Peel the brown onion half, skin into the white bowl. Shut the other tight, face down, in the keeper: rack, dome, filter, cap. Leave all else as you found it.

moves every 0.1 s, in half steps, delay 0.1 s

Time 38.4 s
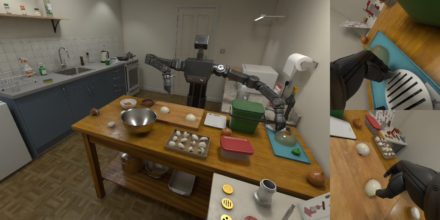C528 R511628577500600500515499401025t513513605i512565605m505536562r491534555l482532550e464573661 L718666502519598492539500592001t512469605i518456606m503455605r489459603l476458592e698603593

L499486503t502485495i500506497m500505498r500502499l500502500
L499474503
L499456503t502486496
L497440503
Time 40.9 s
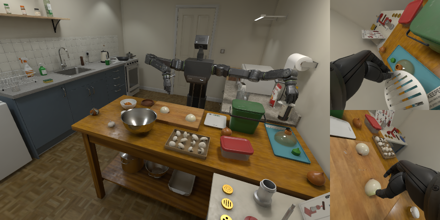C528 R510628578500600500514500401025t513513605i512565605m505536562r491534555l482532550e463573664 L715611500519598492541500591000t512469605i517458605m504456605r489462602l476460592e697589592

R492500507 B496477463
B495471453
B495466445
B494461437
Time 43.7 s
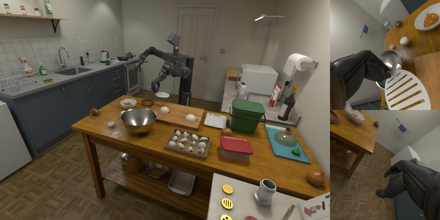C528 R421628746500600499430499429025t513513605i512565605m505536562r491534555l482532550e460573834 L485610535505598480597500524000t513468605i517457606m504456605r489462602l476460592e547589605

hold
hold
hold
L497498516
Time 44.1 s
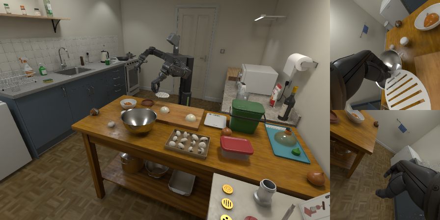C528 R421628745500600500430500429025t513513605i512565605m505536562r491534555l482532550e460573834 L485610535505598480597500524000t513468605i517457606m504456605r489462602l476460592e547589605

L490500530
L480506554
L470512578501502498500
L459520602501502496500
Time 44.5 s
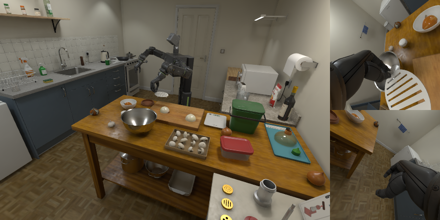C528 R421628746500600500430500429025t513513605i512565605m505536562r491534555l482532550e460573834 L482611540505598479597500524000t513468605i517457606m504456605r489462602l476460592e550589605

L450526623501502496500
L445536633501502496500
L443542639501504496500
L443548637501504496500
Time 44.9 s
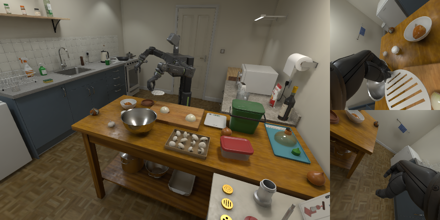C528 R421628746500600500430500429025t513513605i512565605m505536562r491534555l482532550e460573834 L474616559508597479597497523000t513468605i517457606m504456605r489462602l476460592e558587606

L443552637
L445556633501502496500
L445562631501502496500
L447566628501504496500
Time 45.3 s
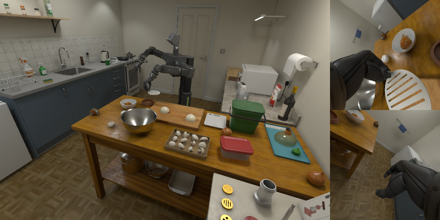C528 R421628746500600500430500429025t513513605i512565605m505536562r491534555l482532550e460573834 L465625581510597479597495522000t513468605i517457606m504456605r489462602l476460592e557588606

L447572626
L449578620501504496500
L452584617e434550501
L456588607501502496500e431548504
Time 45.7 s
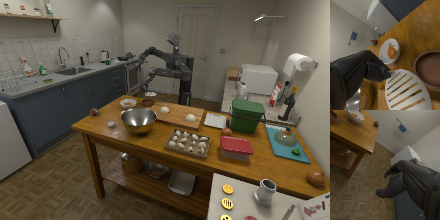C528 R421628746500600500430500429025t513513605i512565605m505536562r491534555l482532550e460573834 L456637602511597479598493520000t513468605i517457606m504456605r489462602l476460592e550594605

L461590597e436550508
L470584578501502498500
L478572560
L487552538
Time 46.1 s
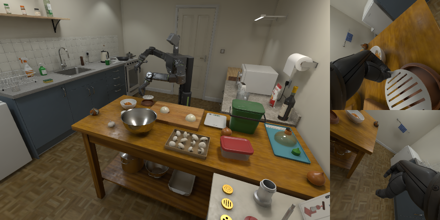C528 R421628746500600500430500429025t513513605i512565605m505536562r491534555l482532550e460573834 L449652617513597479598491519000t513468605i517457606m504456605r489462602l476460592e539602606

L493536521
L499518510
L501508504
hold
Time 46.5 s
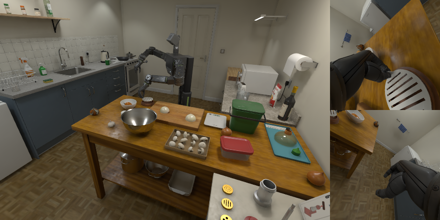C528 R421628746500600499430499429025t513513605i512565605m505536562r491534555l482532550e460573834 L448658620513597479598491519000t513468605i517457606m504456605r489462602l476460592e536607607

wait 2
L503498499
L501498496
L503500492502500501500
L503504491503500503500
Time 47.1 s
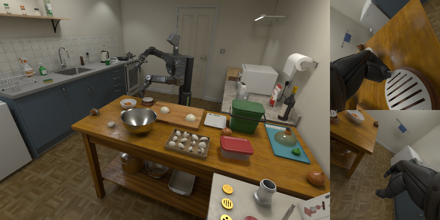C528 R421628746500600499430499429025t513513605i512565605m505536562r491534555l482532550e460573834 L448659620513597479598491519000t513468605i517457606m504456605r489462602l476460592e536607607

L503512491
L504520493503500503500
L503526497
L503528499
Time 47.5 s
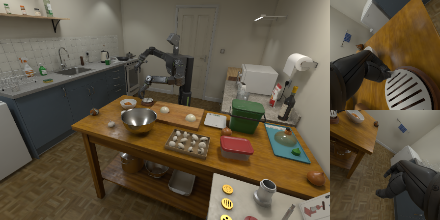C528 R421628746500600499430499429025t513513605i512565605m505536562r491534555l482532550e460573834 L448661619511598481598492519000t513468605i517457606m504456605r489462602l476460592e537607607

L502524501
L502520501
L502516501
L502510501
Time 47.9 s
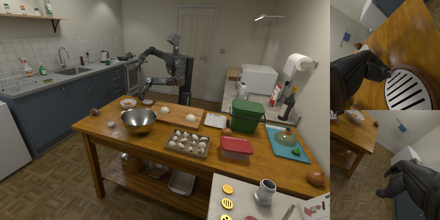C528 R421628746500600499430499429025t513513605i512565605m505536562r491534555l482532550e460573834 L448665619511598482598492519000t513468605i517457606m504456605r489462602l476460592e537608608

hold
L501502503
hold
hold
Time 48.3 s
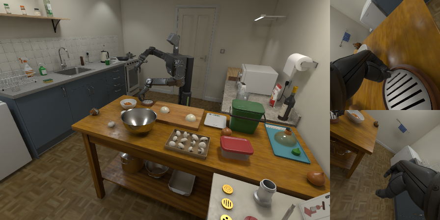C528 R421628746500600499430499429025t513513605i512565605m505536562r491534555l482532550e460573834 L448666619511598482598492519000t513468605i517456606m504455605r489462602l476460592e537609608

hold
L504500501 E509497
E532487
E565474
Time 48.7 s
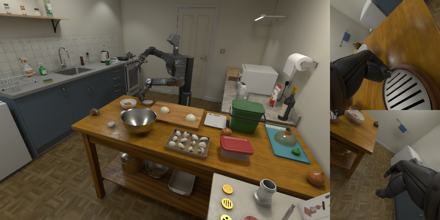C528 R421628746500600499430499429025t513513605i512565605m505536562r491534555l482532550e460573834 L448666619511598482598492519000t513468605i517456606m504455605r489462602l476460592e537609608

E598460
E621452
E626450
E612455
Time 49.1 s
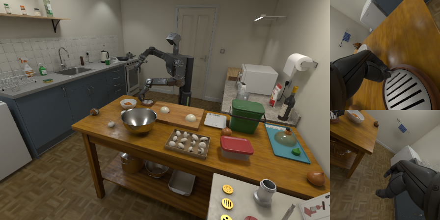C528 R421628746500600499430499429025t513513605i512565605m505536562r491534555l482532550e460573834 L448666619511598482598492519000t513468605i517456606m504455605r489462602l476460592e537609608

E581467
hold
hold
hold
